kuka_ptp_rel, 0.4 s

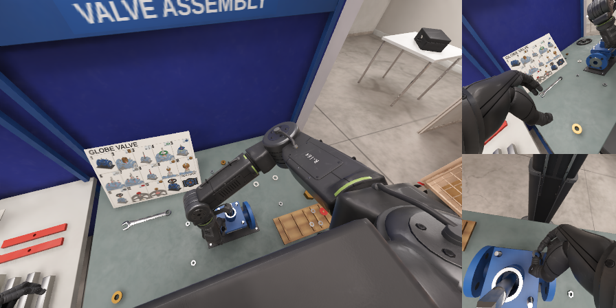R joints 66 11 -117 101 79 -75 -54, 277 -46 148, 27 -47 -84, -84 31 -44, 7, tips 15 25 91, 15 51 92, 6 38 53, -8 36 47, -19 35 43. L joints -54 36 51 107 107 -71 -51, 225 445 259, 0 -40 -92, -93 34 -14, 47, tips 13 -10 104, 20 -69 105, 5 -69 105, -8 -34 55, -18 -33 50. Torso joints 941. Base. Head -18 53. Camera 122 -20 803, 57 -19 -80, -31 -95 0

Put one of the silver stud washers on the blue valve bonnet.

R: PTP_REL {A1 1.27, A2 -0.78, A3 -1.62, A4 -0.27, A5 1.16, A6 1.61, A7 0.16}
R: GRIP(0.0)
R: SET_thumb({thumb_x -0.4, thumb_y -2.8, thumb_z 0.9})
R: SET_index({index_x -0.5, index_y 2.1, index_z 1.0})
R: SET_middle({middle_x 0.0, middle_y -0.4, middle_z 1.1})
R: SET_ring({ring_x 0.4, ring_y -0.5, ring_z 1.0})
R: SET_little({little_x 0.8, little_y -1.0, little_z 1.0})
L: PTP_REL {A1 -0.03, A2 0.04, A3 0.08, A4 0.02, A5 0.04, A6 -0.04, A7 0.06}
L: GRIP(46.3)
